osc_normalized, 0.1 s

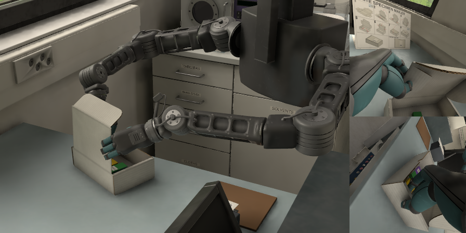R 579 -275 53, 47 4 -88, -23 97 -8, 3, tips 16 37 124, 23 57 125, 3 54 125, -13 51 121. L 655 -68 158, 9 -80 -59, -100 -9 -4, 1, tips 17 -45 119, 21 -59 122, 4 -62 122, -12 -66 122. Base. Camera 1294 1048 859, -55 -71 -43, -79 62 -1

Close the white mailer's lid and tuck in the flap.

[0.000, 0.000, 0.000, 0.000, 0.000, 0.000, 1.00, -0.007, 0.000, 0.003, -0.003, -0.003, -0.006, 0.000, 0.006, 0.003, 0.000, 0.000, 0.000, 0.004, -0.001, -0.001, 0.000, 0.000, 0.000, 1.00, 0.001, -0.011, -0.006, 0.000, 0.000, 0.000, 0.000, 0.007, -0.001, 0.000, 0.008, 0.000, 0.000, 0.000, 0.000]
